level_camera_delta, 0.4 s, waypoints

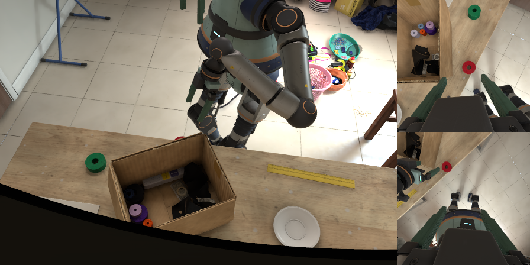R -14 609 895, 0 100 0, -60 0 80, 80. L -1 820 686, -31 94 -14, -42 0 91, 80. Camera 1860, 1 81 58, 100 -1 0

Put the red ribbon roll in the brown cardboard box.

R500500500 L459654509501501501500
